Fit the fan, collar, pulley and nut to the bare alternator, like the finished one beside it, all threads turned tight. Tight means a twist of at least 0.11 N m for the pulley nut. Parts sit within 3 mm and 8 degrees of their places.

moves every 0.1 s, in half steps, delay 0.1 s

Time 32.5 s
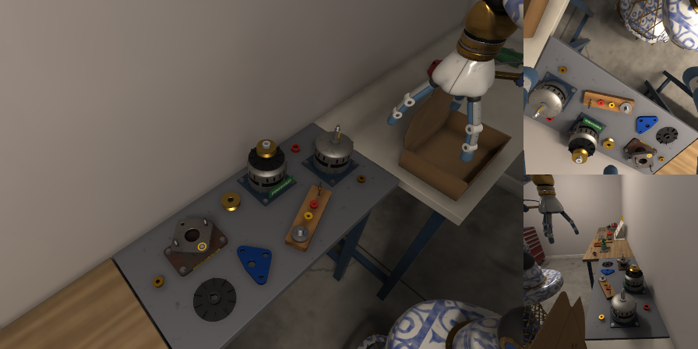C550 R582603368500600500432500427142t500418647i571541647m429541647e610564296

hold
B502500500
B509501500
B517502500
B526502500
B532502500
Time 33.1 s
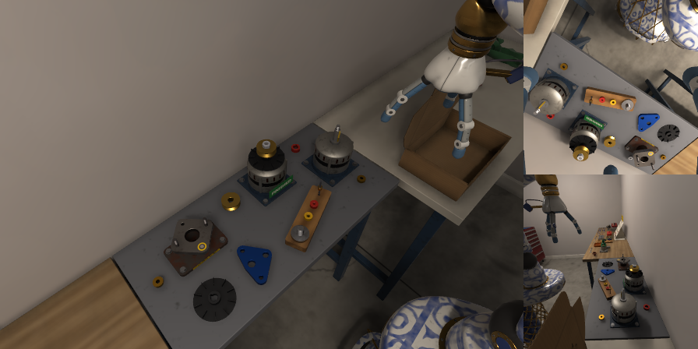C550 R578603371500600500432500427142t500418647i571541647m429541647e607564298

B538503500
B541504499
B544504499
B544503500
B542503500
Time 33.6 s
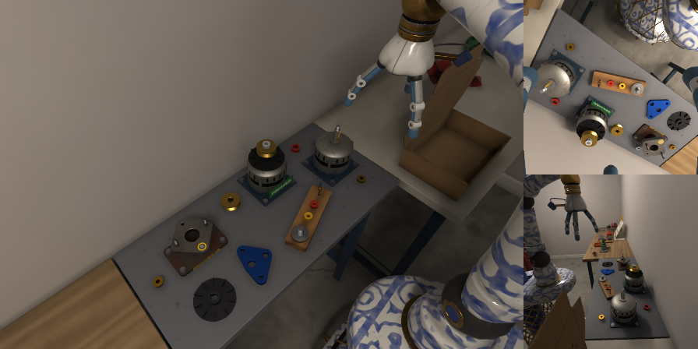C550 R562603385500600500432500427142t500418647i571541647m429541647e591564311

B538503500
B533503500
B527502500
B520502500
B511501500
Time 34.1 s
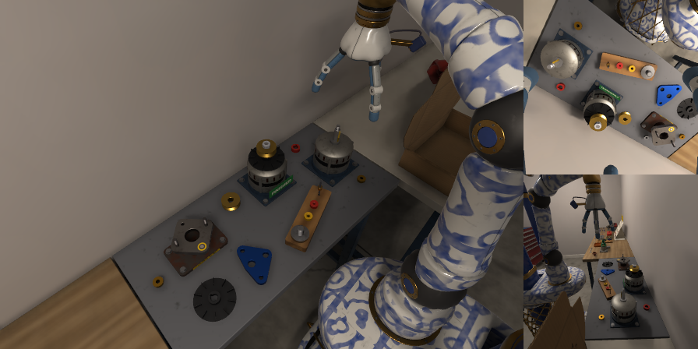C550 R547603397500600500432500427142t500418647i571541647m429541647e575564323

hold
hold
hold
hold
hold
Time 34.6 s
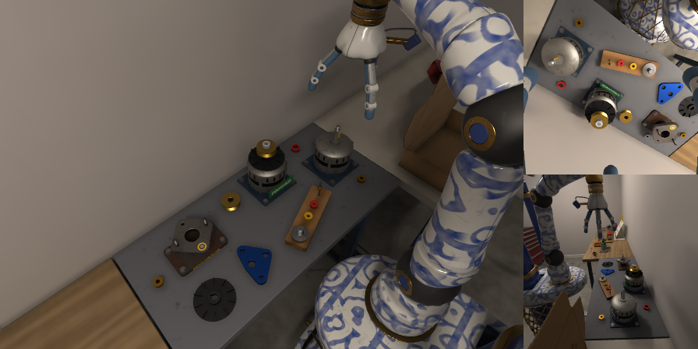C550 R546603397500600500432500427142t500418647i571541647m429541647e573564325

hold
R485516487t500501500i499499500m501499500
R470534472500498500500t500508503i489494504m511494504
R463542463t500502500i499499500m501499500
R463544463500498500500t500503499i498499499m502499499
R461546465500496500500
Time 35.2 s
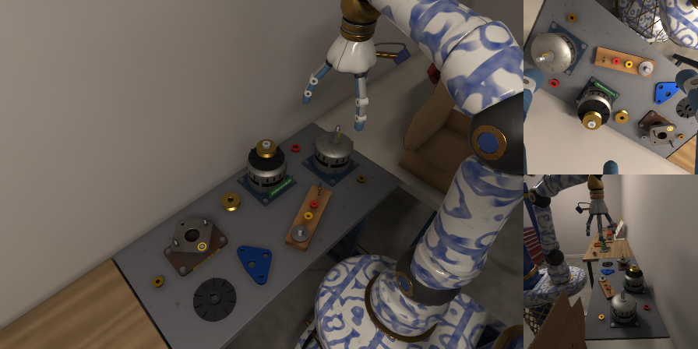C550 R541609392500600500432500427136t500423648i565538649m435538649e574563320

R461546463t500503499i498499499m502499499
R461544463500498500500t500504500i497498500m503498500
R461544463t500505500i496498500m504498500
R461546463500498502500
R461546463500496502500t500503500i497498500m503498500
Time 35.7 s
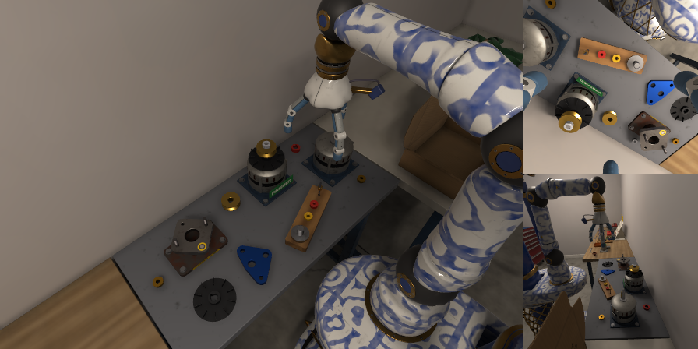C550 R531622382501600500434500425130t500427647i563536647m437536647e575563315

R461544463t500502500i497498500m503498500
R461544463500498500500t500505500i497498500m503498500
R459546463500498500500t500503500i497498500m503498500
R461546463t500505500i497498500m503498500
R461544463500498502500t500502500i497498500m503498500
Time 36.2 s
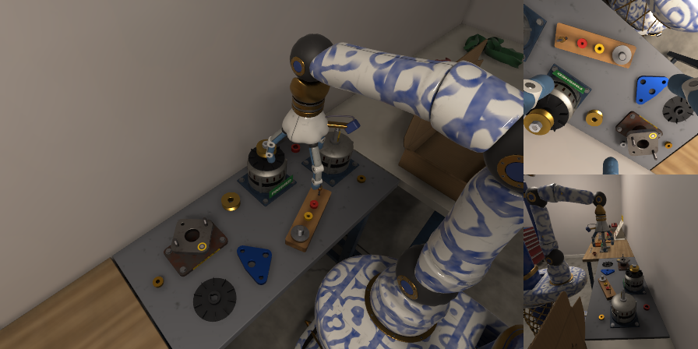C550 R520635372501600500436500424119t500433647i558534647m442534647e575563313

R461544463500496502500t500504500i495497500m505497500
R461546463t500507500i497498500m503498500
R459546463500498500500t500505500i495497500m505497500
R459546463500498502500t500507500
R461546463500496502500t500507500i495497500m505497500
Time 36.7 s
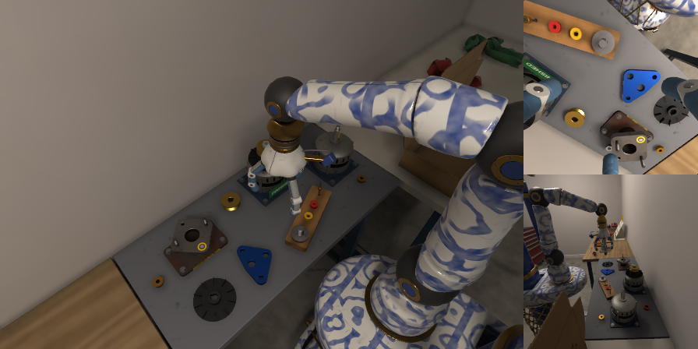C550 R509647362501600500437501422105t500441647i553530647m447530647e572563316

R461546461t500506500
R461544461t500506500i496498500m504498500
R461544463500498502500i496498500m504498500
R461546463t500501500i494497500m506497500
R461546463498496500500t500504500i496498500m504498500
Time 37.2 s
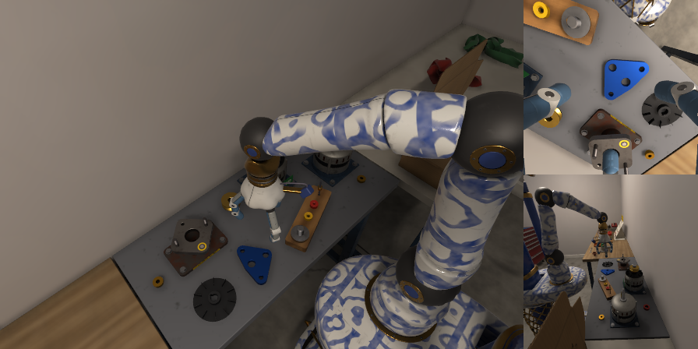C550 R499660352500600500439501421090t500450647i547527647m453527647e566564321

R461546463t500504500i496498500m504498500
R461546463500498502500t500504500i496498500m504498500
R461546463t500505500i496498500m504498500
R461546463500498502500t500505500i496497500m504498500
R461546463t500505500i496497500m504497500
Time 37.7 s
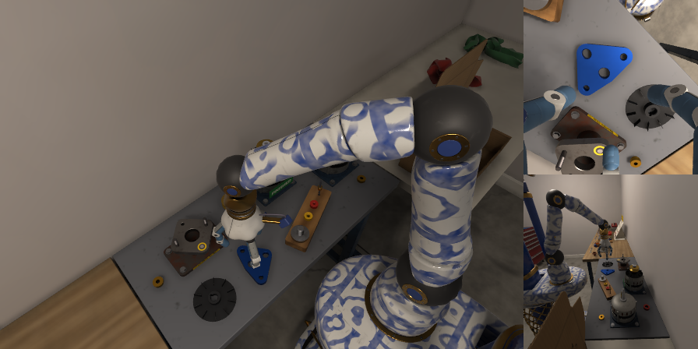C550 R488673341500600500441500420077t500455647i541524647m459524647e555567328

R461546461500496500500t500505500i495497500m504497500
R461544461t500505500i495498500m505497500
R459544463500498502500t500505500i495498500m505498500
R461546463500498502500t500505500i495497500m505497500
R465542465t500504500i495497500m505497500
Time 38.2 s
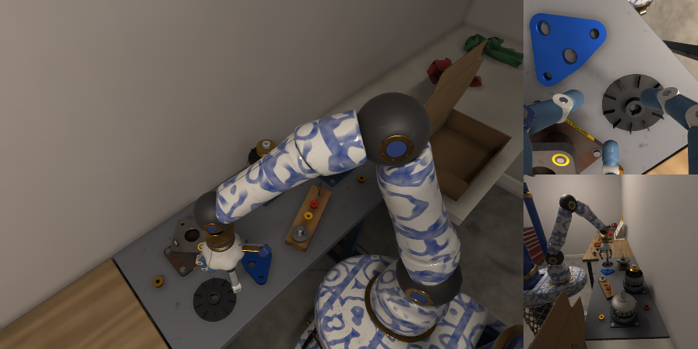C550 R477685331501600500443500418062t500463647i534520647m465520647e541573333

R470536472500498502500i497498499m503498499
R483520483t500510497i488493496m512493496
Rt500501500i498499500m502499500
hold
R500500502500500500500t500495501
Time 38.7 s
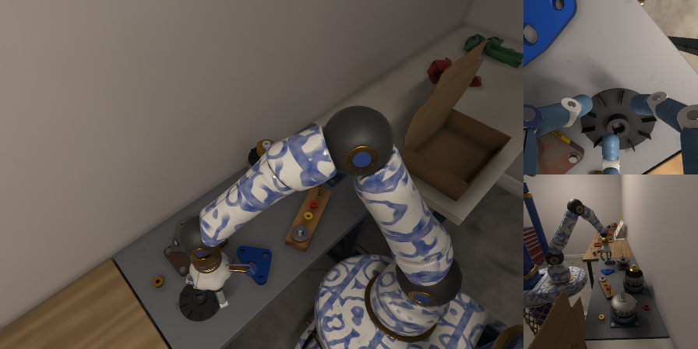C550 R471693325500600500444500417042t500472645i525514645m475514645e533578333

hold
R496500500t500499500
R472498496500502500500
R444498492
R435502489500504500500
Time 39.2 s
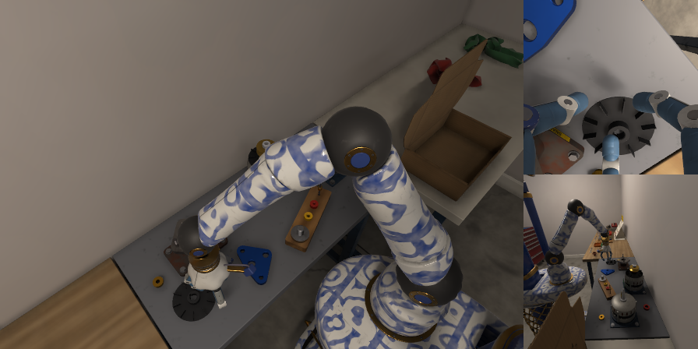C550 R468692325500600500443500418050t500467646i528516647m472516647e531579333

R442502491
R466500495
hold
hold
hold
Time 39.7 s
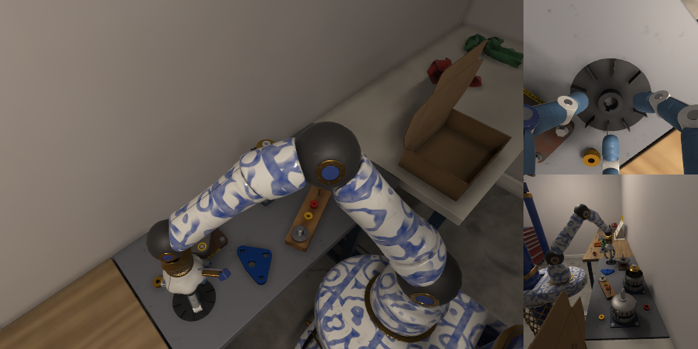C550 R457693323500600500442500419050t500467646i528516647m472516647e523585333

R496504500t500502500i498499500m502499500
R492508499i496497499m504498499
R492512499t500508498i489494497m511494497
R494516500t500504500i497498500m504498500
R494526502t500501501i501501501m499500501
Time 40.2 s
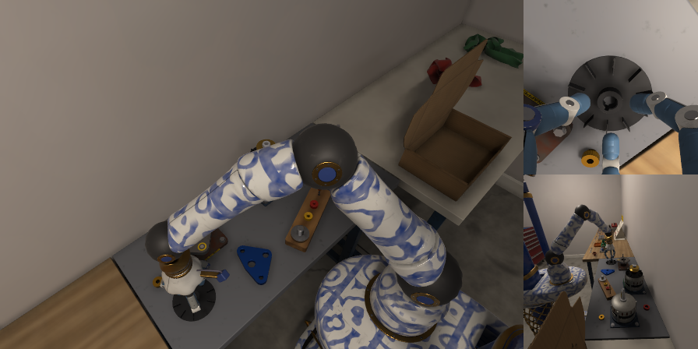C550 R456694323500600500442500419041t500470646i524514646m476514646e522586333

R496534502t500503499i497498499m503498499
R498534500t500501500i500500501m500500501
R500528498t500504499i495497499m505497499
R500516498t500509497i489494495m511494495
Rt500499501i502501501m498501501
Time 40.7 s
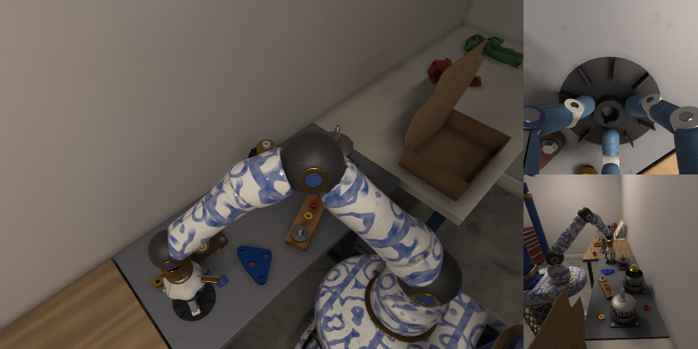C550 R455702323500600500442500419034t500474646i521512646m479512646e518590333

hold
Rt500499501i500500501m500500501
Rt500507497i490494496m510494496
R500500502t500514495i482490492m517490492
Rt500513495i484491492m516491492
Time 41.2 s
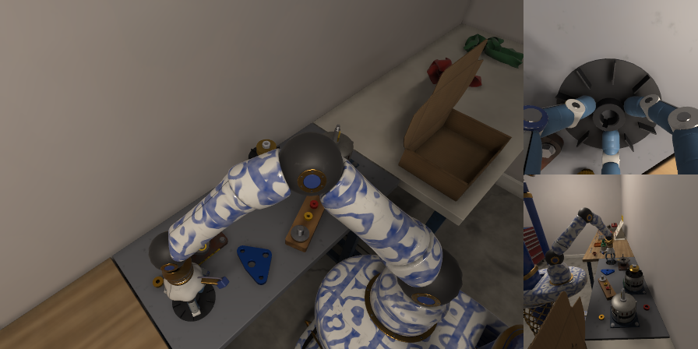C550 R455703323500600500442500419030t500476646i519511646m481511646e518590333

Rt500509496i488493494m512493494
hold
Rm513492494
Rt500510496
Ri487493493m513492493
Rm514492493
Rt500511496i486492493
R500494500
R502470500500506500500t500512495m515491492
R510440501500514500500i485492492
R537420509500540500500m516491491
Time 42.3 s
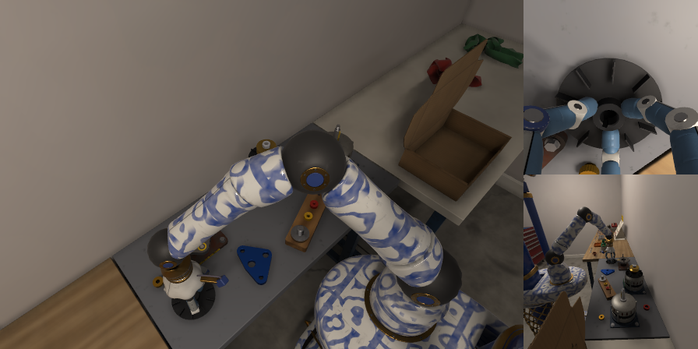C550 R455699323500600500439500421027t500477646i517510645m482510646e519589333

R565414519500566500500t500514494i483490491m518490490
R584420535500584500500
R592432551500592500500
R593446568498594498500
R592454577498594498500
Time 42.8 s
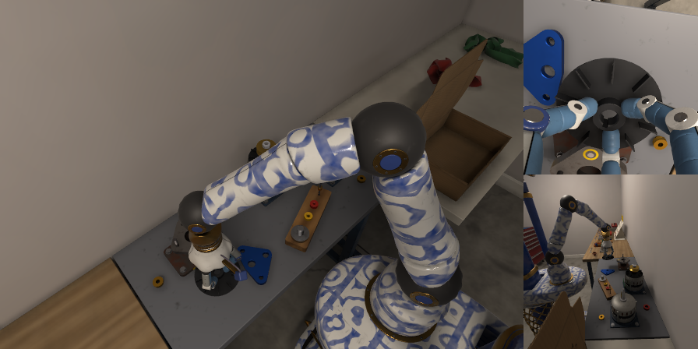C550 R474679332499600500403499476026t500477646i517510645m483510645e540573328

R590462583500592498500
R590466585500590498500
R587470591500590498500
R585474593500588498500
R585476595500588498500
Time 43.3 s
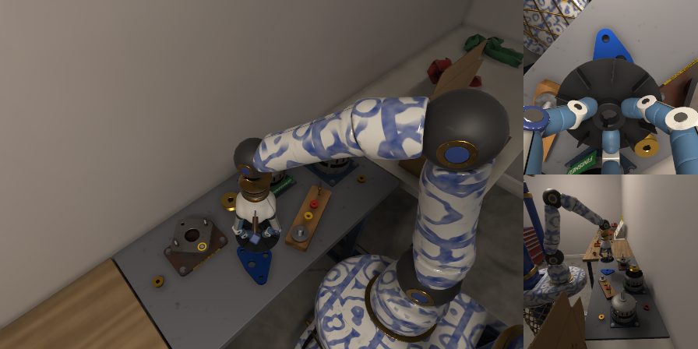C550 R498670355499600500418500557026t500477646i517510645m483510645e559566324

R583476595500586498500
R583476593500586498500
R585476595502588498500i482491490m517489490
R585476595502588498500
R585476595500586498500
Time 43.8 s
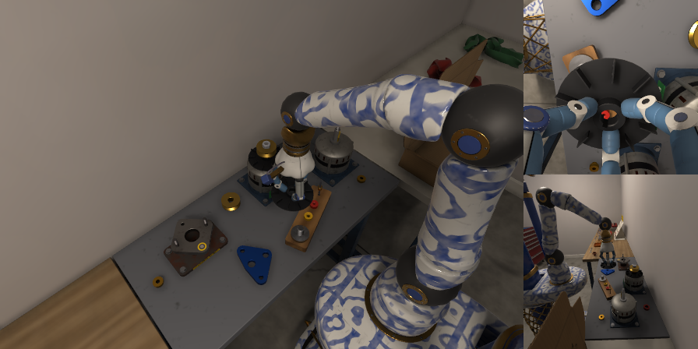C550 R520663380499600500485500599026t500477646i517510645m482510645e567564324

R585476595500586498500
R583476595502586498500
R581476591502584498500
R577478586502580498500
R565482571502566498500
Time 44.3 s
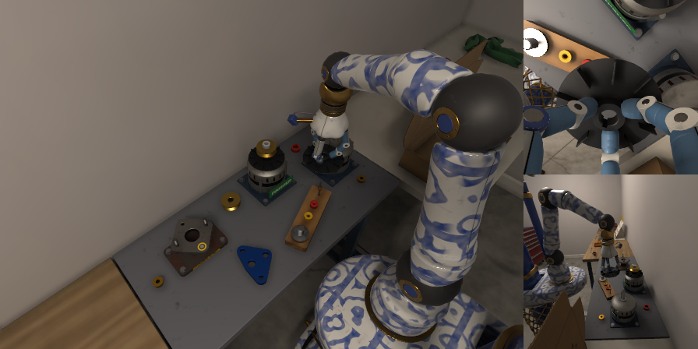C550 R542657404499600499560501580026t500477646i517510645m482510645e567566332

R546486552502548498500
R524492528500526498500
hold
hold
Ri483490491
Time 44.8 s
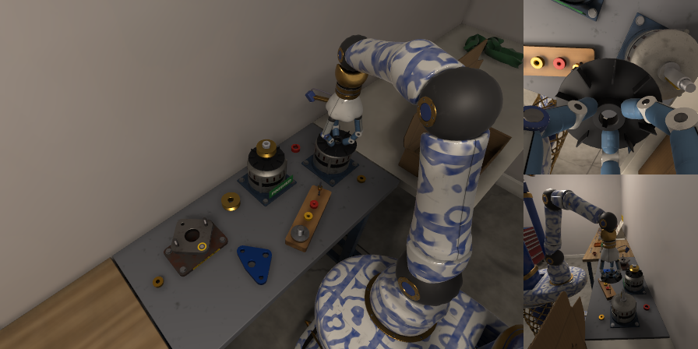C550 R550655414500600499581500558026t500477646i517510645m482510645e565568339

R502498504
R506500527502500500500
R512500551
R516502572
R518504580500498500500
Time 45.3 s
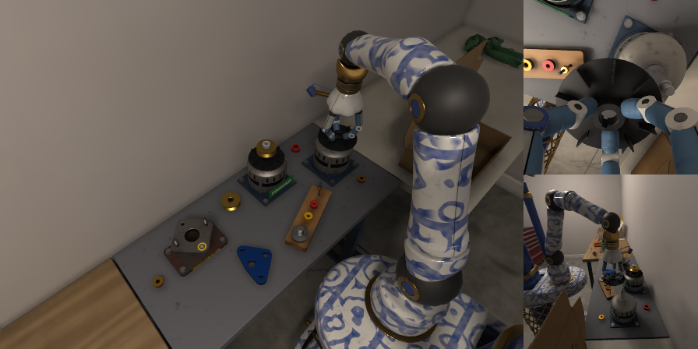C550 R552655421500600500581500558026t500477646i517510645m482510645e564569343

R516510574
R513518559
R507524533
R503528510
R500530500
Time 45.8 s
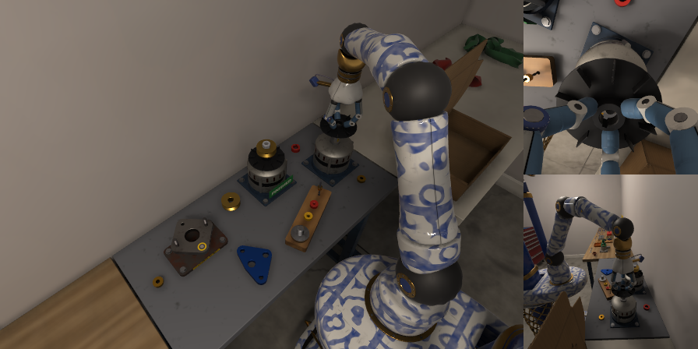C550 R555660436500600500581500559026t500477646i517510645m482510645e560577358

R500530500
R500530500
R500528498
R500528498
R500528500
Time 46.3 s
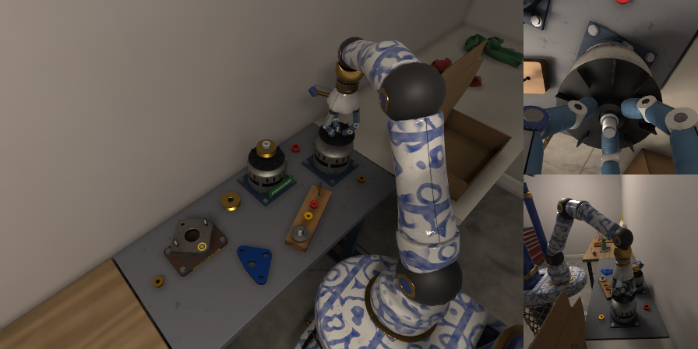C550 R555668436500600500581500559026t500477646i517510645m482510645e560578360

R500524500
R500518498
R500510498
hold
hold
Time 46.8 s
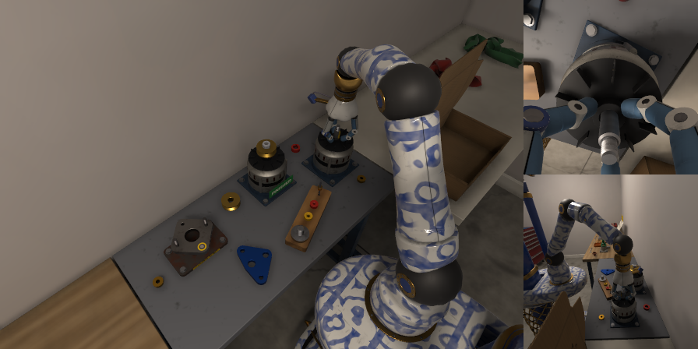C550 R555674436500600500581500559026t500477646i517510645m482510645e559580361

hold
Rt500507497i491495496m509494496
Rt500499500i499500500m500499500
Ri501500500m499500500
Rt500499500i501501500m499501500
Rt500499500m499501500
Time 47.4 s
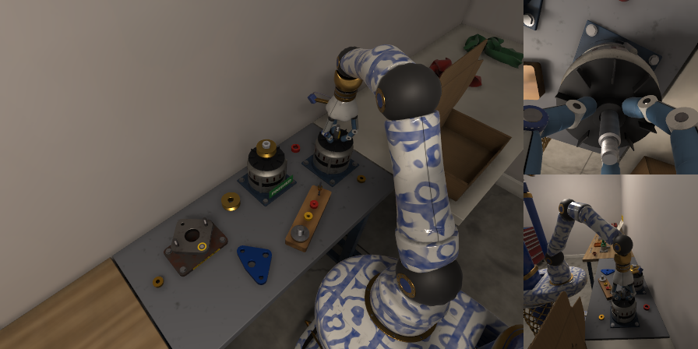C550 R555673436500600500581500559030t500475646i519511646m481511646e559580361

Rt500499500
Ri500500499
Rt500501500m500500499
R500500500
hold
R500482500500498500500
R500450500500494500500
R492422505500484500500i501501501m498501501
R477406512500472500500t500498500i503501501m497501501
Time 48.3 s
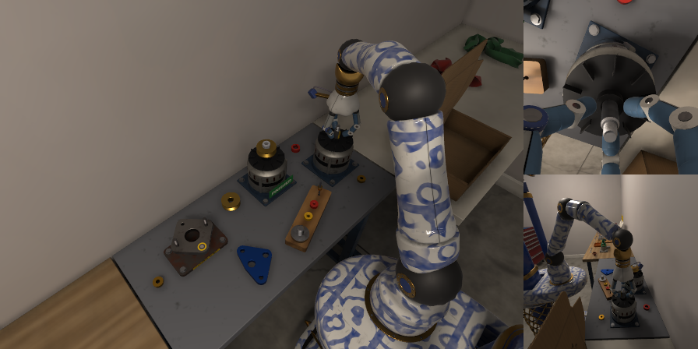C550 R555666436500600500579500562031t500476646i520512645m480512645e560579360

R452438528500450500500t500497501i504502501m496502501
R424502544498424500500
R412562553498408500500t500497500i503502500m497502500
R420596548500402500500t500498500i502501500
R435610537500404500500t500498500i502501500m498501500
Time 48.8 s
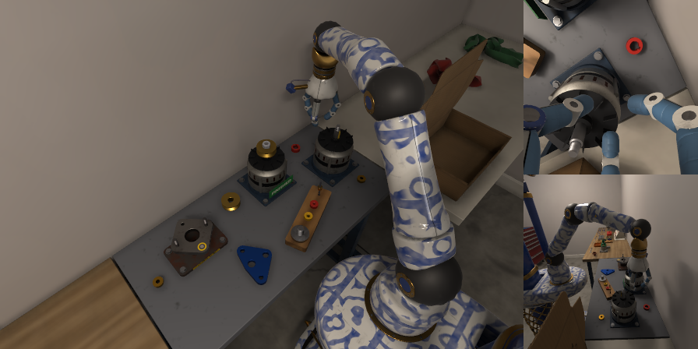C550 R538664446500600500528500596040t500472646i524514646m476514646e556585367

R445618530500408502500
R458610525500420502500
R471588518502440502500
R483558509502462502500
R494526502502482500500
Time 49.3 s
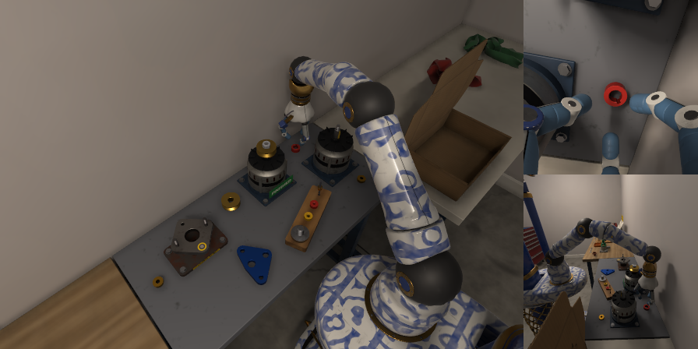C550 R527691453500600499459501591043t500471646i526515646m475515646e552601380

R498506500
hold
hold
R502526506t500502500i498499500m502499500
R503550510t500506498i492496497m507496497
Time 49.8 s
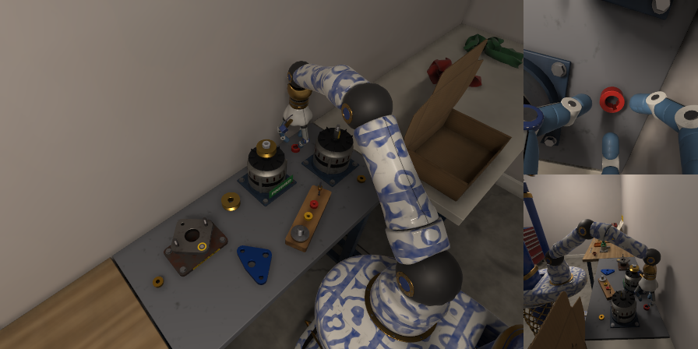C550 R526693453500600500455500589043t500471646i526515646m475515646e551602381

R501554510t500501500i498499500m501499500
R500540504t500506499i493496498m507496498
R500522500t500498501i503501502m498501502
hold
Rm496502502
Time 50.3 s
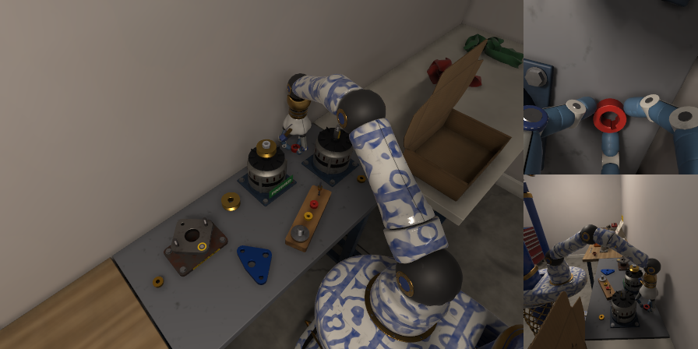C550 R526704455500600500455500589033t500475646i521512646m479512646e551608384

Rt500502501i499499501m502499501
Rt500504500i496498500m504498500
Rt500505500m505497500
Rt500504499i495498498m505497498
Rt500509496i489494494m512493494
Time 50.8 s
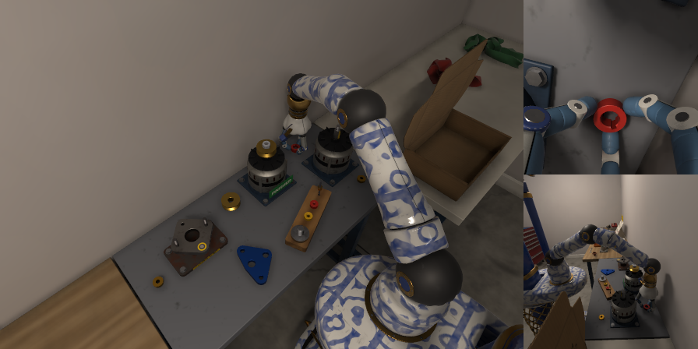C550 R526703455500600500455500589030t500477647i519511647m480511647e551608384

Rt500515493i482489490m519489490
R500500500t500516493i481489490m520489489
hold
hold
hold
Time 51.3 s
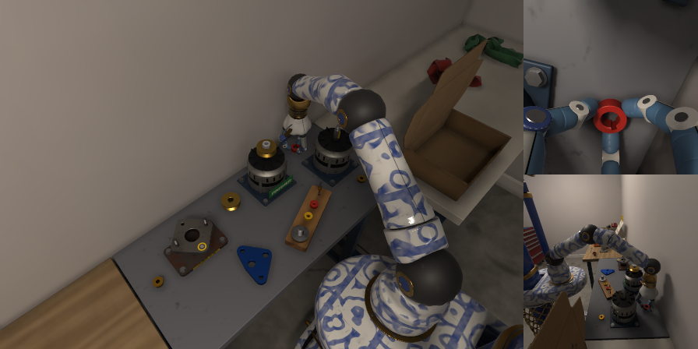C550 R526704455500600500455500589026t500479646i518510645m482511646e551608384

R500468498500508500500
R501432492500520500500
R498402474500544500500e507442464
R497386458500572500500
R504380448500592500500
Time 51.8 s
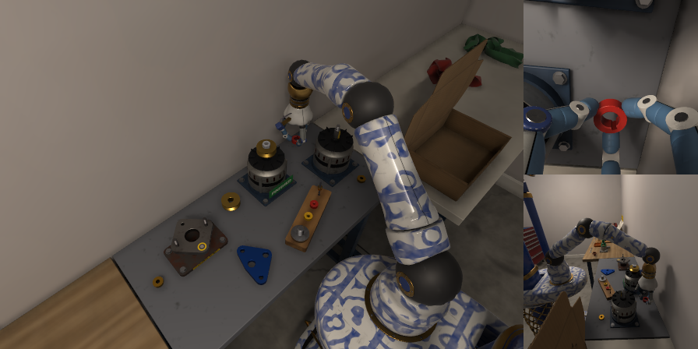C550 R526688451500600500478500597026t500479646i518510646m482511646e551601380

R511384443500602502500
R522394448498608502500
R534404455498610500500
R549420464498610500500
R566436471498610500500
